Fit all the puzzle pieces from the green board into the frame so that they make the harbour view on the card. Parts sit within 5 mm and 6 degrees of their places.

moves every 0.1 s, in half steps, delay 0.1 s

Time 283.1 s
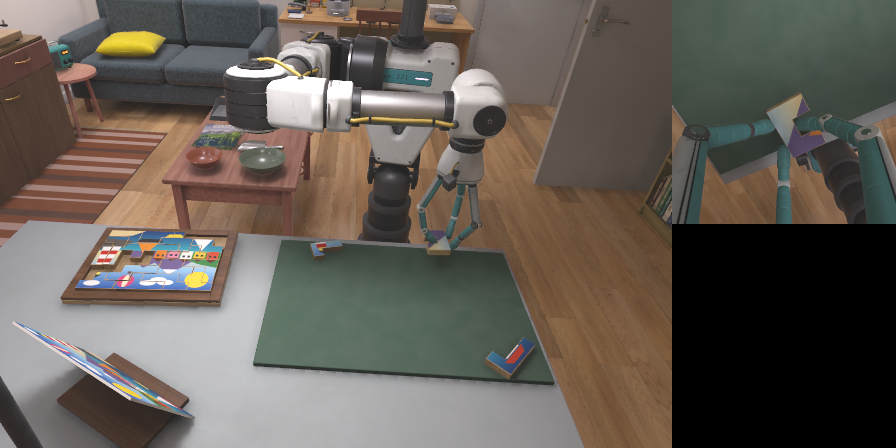C535 R557633437500600500449501586027t500481699i519511700m483510699e472563436

R324492486502552500500
R322494487502554502500
R322496485502554502500e343504604
R324498486500554502500
R324498486500554502500
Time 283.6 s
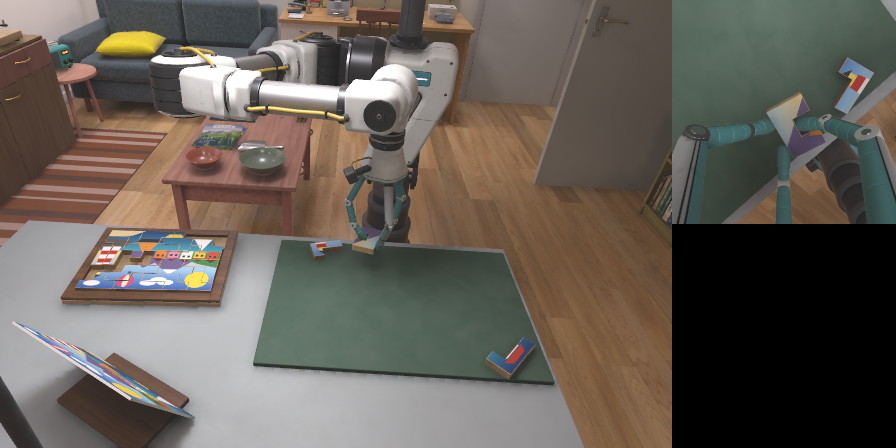C535 R518631434501600500487500599027t500481699i519511700m483510699e432564456

R324498486500554502500
R322498485502554502500
R322498487502554502500e403512637
R322498487502554502500
R324498488500554502500
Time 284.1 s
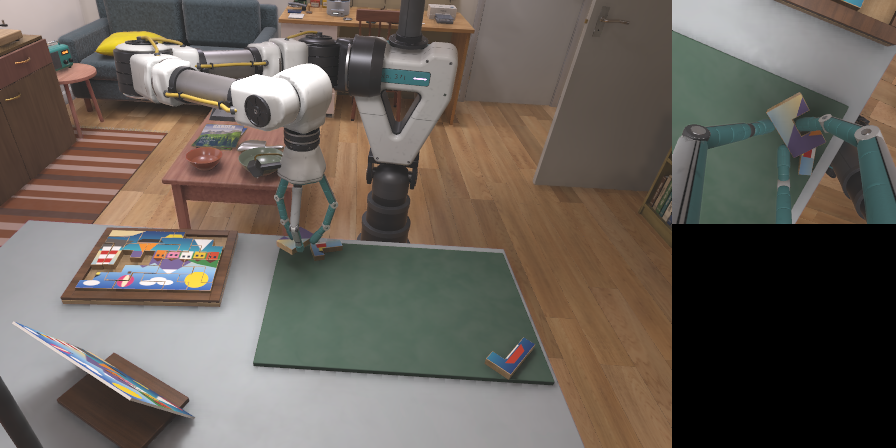C535 R486631431501600500521500598027t500481699i519511700m483510699e414566476

R324500488500554502500
R322500487500554502500
R322500487500554502500
R322500487500554502500
R324502490500554502500
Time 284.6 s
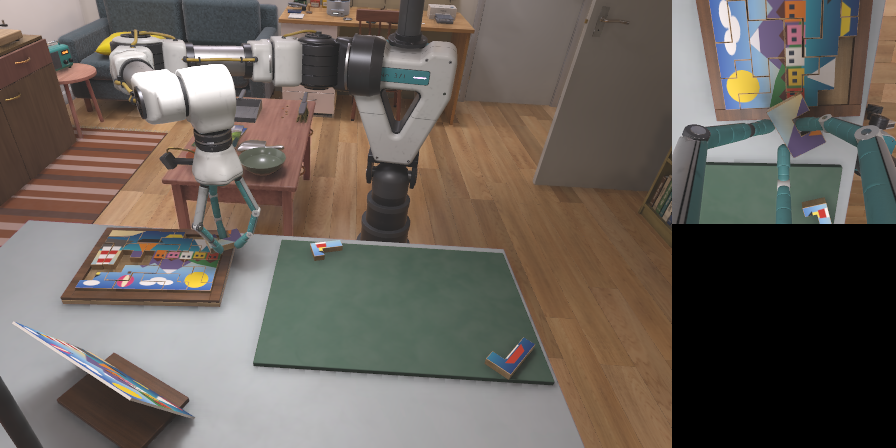C535 R447632427501600500558499581027t500481699i519511700m483510699e401569503

R328504490500552502500e484504564
R337506492500550502500
R359510493500544502500
R384516493500536502500
R418526496499526504500
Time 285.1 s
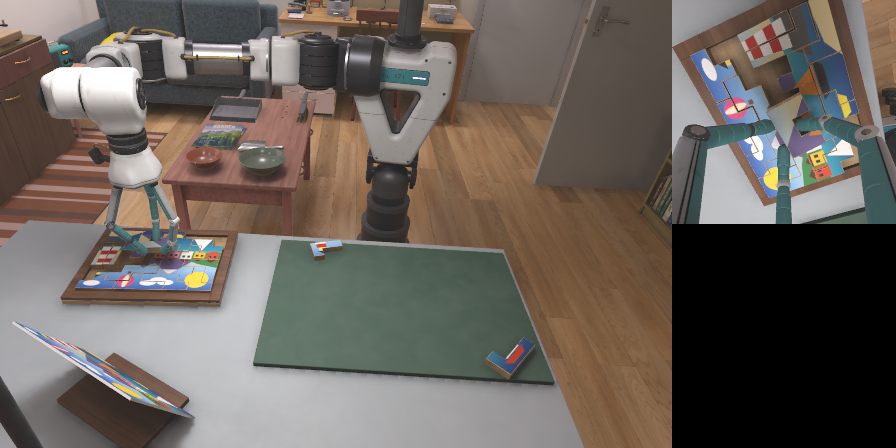C535 R416634425501600500581499558027t500481699i519511700m483510699e399570512

R446530498499518504500
R472524500
hold
hold
hold
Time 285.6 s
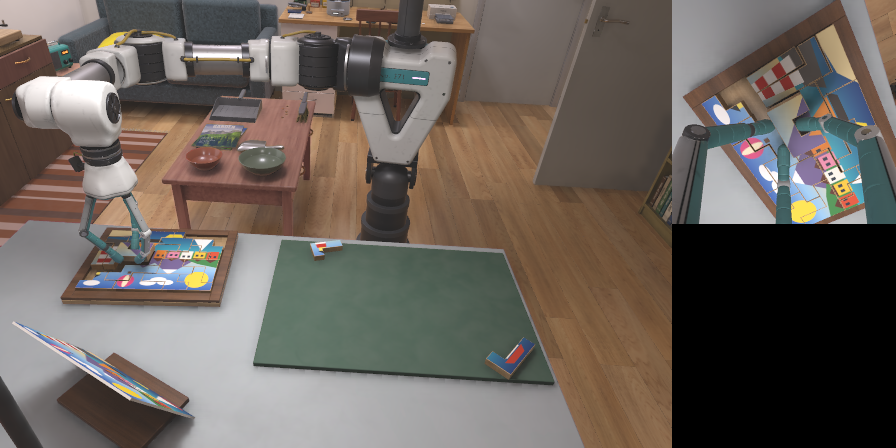C535 R408639425500600500586500552027t500481699i519511700m483510699e399572513

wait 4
R504496501
hold
hold
R504498501500498500500
R504500499
R504502499500496500500
R504504501
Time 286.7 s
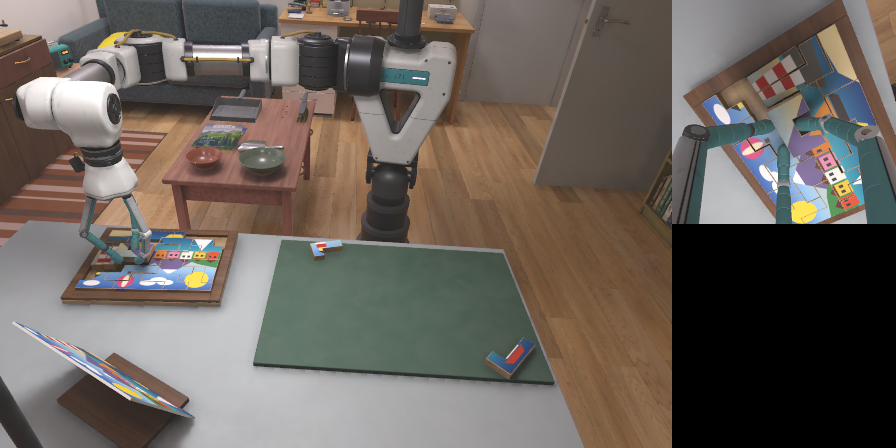C535 R409639424500600500585500552027t500481699i519511700m483510699e399572513

R504506503
R502508502t500501500i497498499m501501500
Rt500501500i499499500
Rt500499500i501500500m499500500
Rt500498500i501501500m499501500
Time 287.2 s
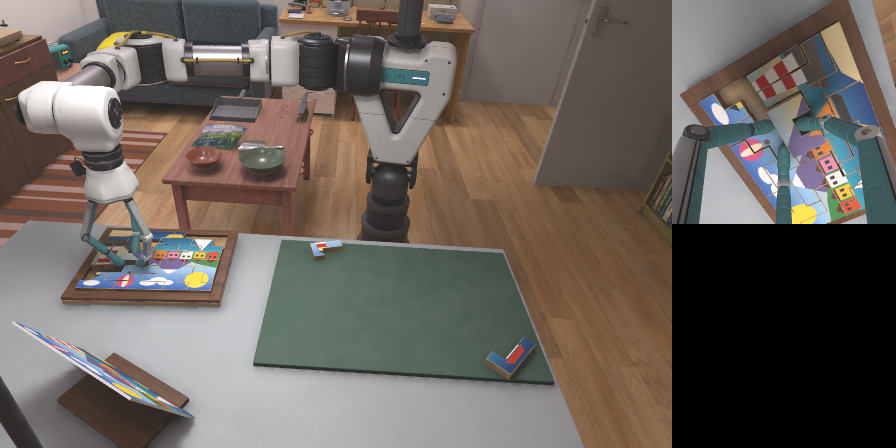C535 R408640424500600500585500553028t500481699i519511700m483510699e399572513

Rt500498500i501501500m498501500
Rt500497500i502501500m497502500
Rt500497500m498501500
Ri501500500
Rt500498500
